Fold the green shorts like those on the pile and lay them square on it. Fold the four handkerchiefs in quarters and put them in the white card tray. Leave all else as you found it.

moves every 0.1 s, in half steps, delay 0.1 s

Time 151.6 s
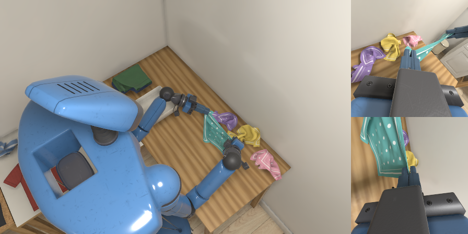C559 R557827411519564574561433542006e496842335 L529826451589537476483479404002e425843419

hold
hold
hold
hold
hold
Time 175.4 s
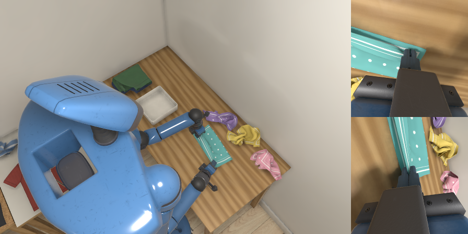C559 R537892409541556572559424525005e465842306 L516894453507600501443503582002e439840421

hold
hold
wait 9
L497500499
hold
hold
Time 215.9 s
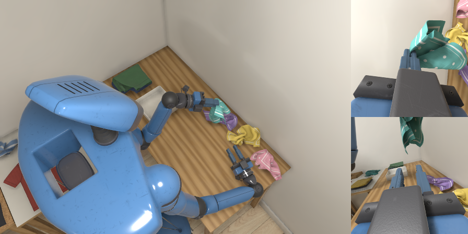C559 R555845410455475586589502546029e508839333 L538791440594533511467594497002e442840420

R487476520530494517500 L512470474
R486476519530494517500 L513470475501500497500
R486478519530494517500 L514470474
R487478520530496517500 L513470473
R486478519530494517500 L512470474
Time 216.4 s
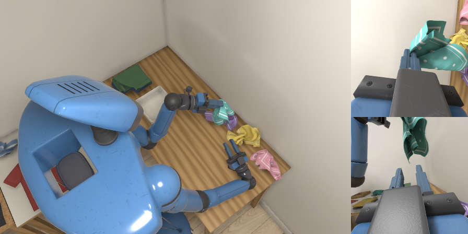C559 R550838417458442570585502552029e512836342 L542782432594532511469595497002e453835418

R487478517530494517500 L512472474499500498500
R489480516530494517500 L513472475
R490484514525496513500 L510478479
R493488511518496510500 L508484486
R496494505 L502490492
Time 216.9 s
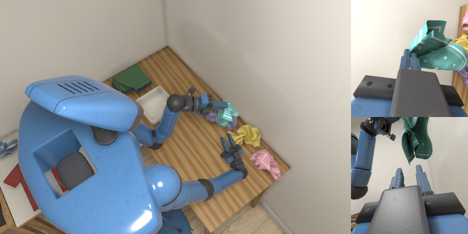C559 R548834421464423553583500556029e517831351 L545776427594531511469595497002e460832416

hold
hold
hold
L500500500502500499500
hold
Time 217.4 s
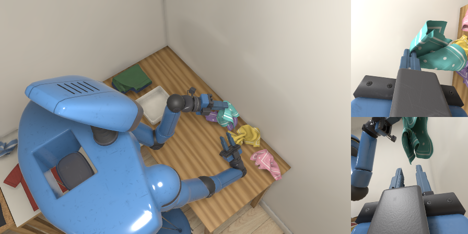C559 R548833421465421551582500557029e519829354 L545775426594531511469595497002e461831416

hold
hold
hold
hold
hold
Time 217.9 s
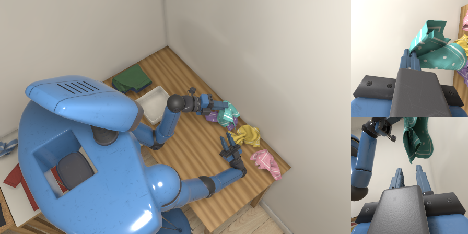C559 R548833421465421551582500557029e519829354 L545775426595531511470595497002e461831416

hold
hold
hold
hold
hold
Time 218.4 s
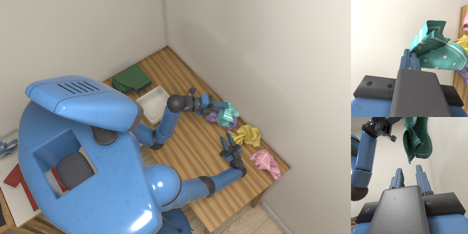C559 R548833421465421551582500557029e519829354 L545775426595531511470595497002e461831416

hold
hold
hold
hold
hold
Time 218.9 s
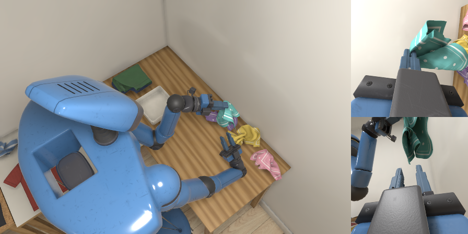C559 R548833421465421551582500557029e519829354 L545775426595531511470595497002e461831416

hold
hold
hold
hold
hold
hold
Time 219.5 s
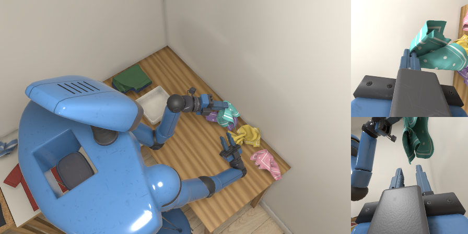C559 R548833421465421551582500557029e519829354 L545775426595531511470595497002e461831416

R496494505
R494486509
R490478511
R487472513
R486470516
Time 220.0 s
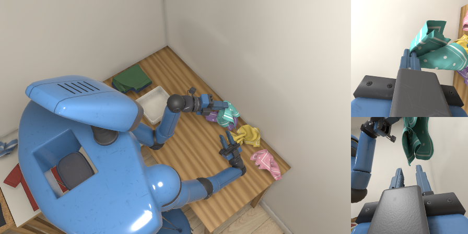C559 R546830423465421551582500557029e515831352 L545775426595531511470595497002e461831416

R486472516
R486472516
R486472516
R486472516
R487472517
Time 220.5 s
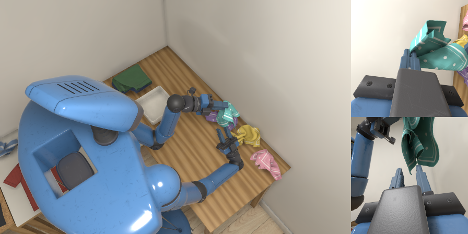C559 R543822427465421551582500557029e509835350 L545775426595531511470595497002e461831416

R490478514
R493484507
R495490503
hold
R500500500
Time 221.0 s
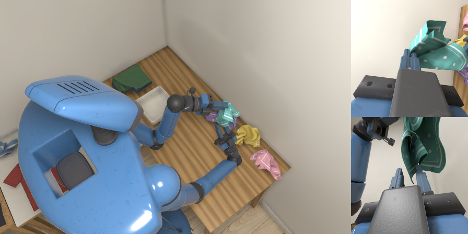C559 R540817430465421551582500557029e506836349 L545775426595531511470595497002e461831416

hold
hold
R500498500500500500471
hold
hold
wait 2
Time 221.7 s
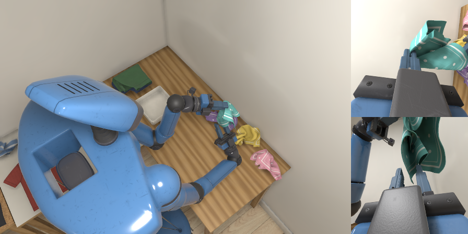C559 R540817430465421551582500557029e506836349 L545775426595531511470595497002e461831416

hold
hold
hold
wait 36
R502498496497506495500
R507494493491510489500
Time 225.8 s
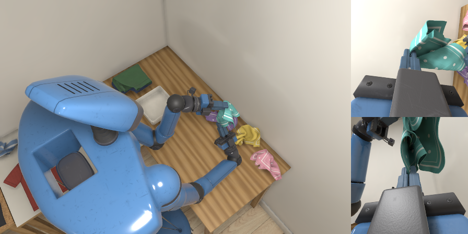C559 R540817430465421551582500557006e506836349 L545775426595531511470595497002e461831416

R511490488487514483500
R514488484483518477500
R515486483481520477500
R515488483481520477500
R516488485479520475500
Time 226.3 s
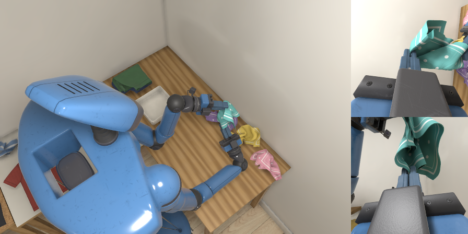C559 R544814427461436566589492545006e503839342 L545775426595531511470595497002e461831416

R518486484481520474500
R518488484482520476500
R518488484481520477500
R517488482481520477500
R519488481482520476500
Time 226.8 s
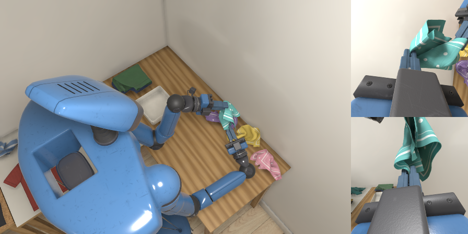C559 R549811423463460584593478530006e500841335 L545775426595531511470595497002e461831416

R520486483482520476500
R520486483481520477500
R520488483481520477500
R521488482479520475500
R521488482481520474500
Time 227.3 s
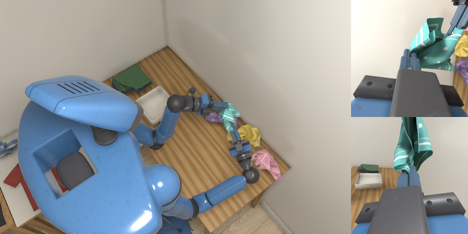C559 R554808418474484595590461518006e499842332 L545775426595531511470595497002e461831416

R520488483482520476500
R518488484481520477500
R517488487481520477500
R515486490481520477500
R515486490481520474500
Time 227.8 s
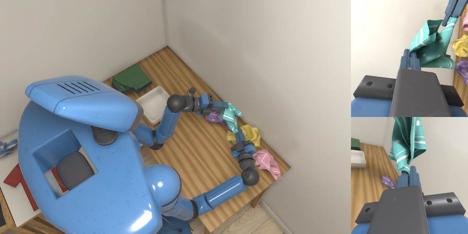C559 R560804413492507599581443510006e500841331 L545775426595531511470595497002e461831416

R517488489481520474500
R516488488481520477500
R516486488481520477500
R517484487479520475500
R517484487479520475500
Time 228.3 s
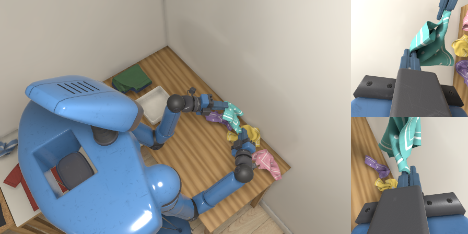C559 R565801410515524596567427508006e501841332 L545775426595531511470595497002e461831416

R517486487482520476500
R517486487482520476500
R517484487479520475500
R516484485479520475500
R516484485481520477500
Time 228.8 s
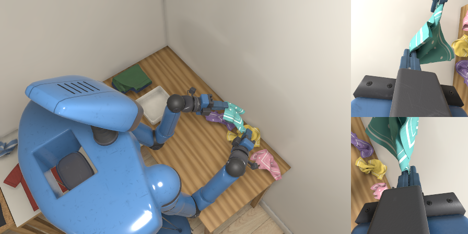C559 R570797406540535585550414512006e503840335 L545775426595531511470595497002e461831416

R516482485481520477500
R516482485482520476500
R514486489485516481500
R509490492489512486500
R504494495
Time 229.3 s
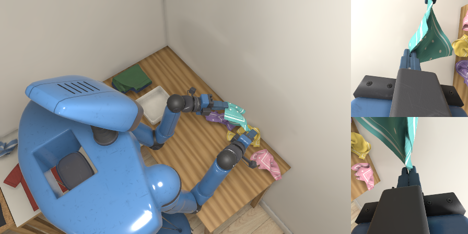C559 R574792402562537569534408520006e504839339 L545775426595531511470595497002e461831416

hold
R500500500500500500500
hold
hold
hold
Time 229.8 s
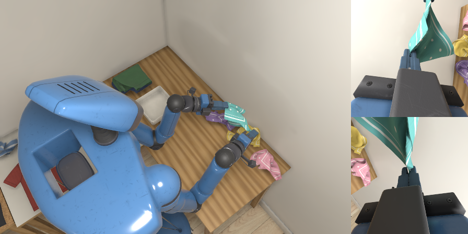C559 R575792401565537566531407521006e504839340 L545775426595531511470595497002e461831416

hold
hold
L500500500500500500528
hold
hold
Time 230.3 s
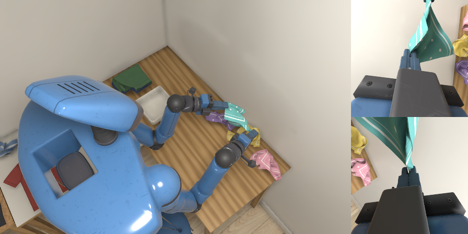C559 R575792401565537566531407521006e503839340 L545775426595531511470595497002e461831416

hold
hold
hold
hold
hold
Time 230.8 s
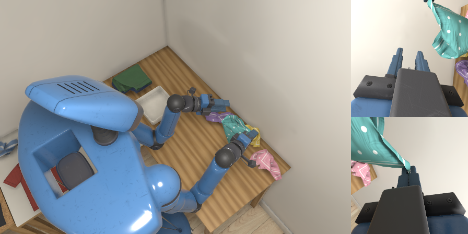C559 R575792401565537566531407521006e503839340 L545775426595531511470595497030e461831416

hold
hold
L498500501
L488506508499506498500
L475514516500512496500
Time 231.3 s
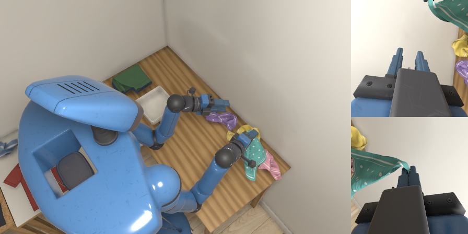C559 R575792401565537566531407521006e503839340 L545775426595530511470595497030e461831416

L469526522493514497500
L468540525486514500500
L478550521476512503500
L491556515468510509500
L499560513464508511500
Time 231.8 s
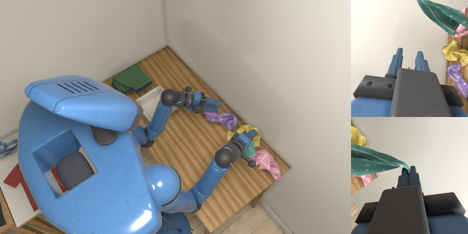C559 R575792402565537566531407521006e504839340 L538786432595531495469594487030e448837421

L500560514464506511500
L500558514464506511500
L497558514464506511500
L497558514464506511500
L497558514466506510500
